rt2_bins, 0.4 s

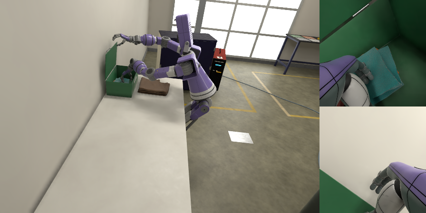R 796 -116 409, 73 39 -56, 49 27 83, 50, tips 15 15 124, 21 79 125, 4 79 125, -12 80 122. L 646 -33 61, -17 -3 -98, -97 -15 18, 63, tips 15 -11 125, 20 -89 124, 4 -88 124, -12 -83 121. Base. Camera 24 1763 991, 12 -83 -54, -98 -20 9

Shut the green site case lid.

0 128 128 128 128 128 128 124 128 128 128 128 128 128 128 128 128 128 128 128 129 128 129 128 130 128 106 128 128 128 129 133 130 128 132 129 128 128 128 128 128 128
